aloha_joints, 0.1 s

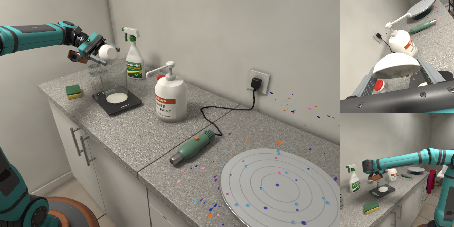R joints -33 -7 109 -69 94 -54, 581 89 225, 38 -86 -34, -90 -26 -35, 83. Camera 81 -810 575, 57 62 -54, 72 -69 -2
[-0.573, -0.128, 1.894, -1.199, 1.646, -0.948, 0.76]

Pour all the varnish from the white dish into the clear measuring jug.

[-0.611, -0.131, 1.972, -1.388, 1.661, -0.953, 0.67]
